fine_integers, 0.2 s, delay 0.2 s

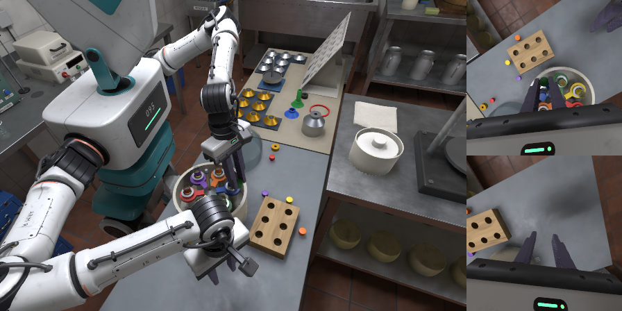R 435 -320 1003, 0 0 -100, -64 -77 0, 39. L 422 -95 1069, 17 -10 -98, -52 -86 0, 21. Base. Camera 537 -521 1654, -19 65 -73, 97 23 -4
43472,-31976,100337,29561,-10608,10,3921,42157,-9526,106876,29610,-8279,2998,2111,0,0,0

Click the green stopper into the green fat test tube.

43492,-31961,100361,29567,-10610,14,3921,38301,-12783,107557,28823,-10278,2975,1014,4,3,3
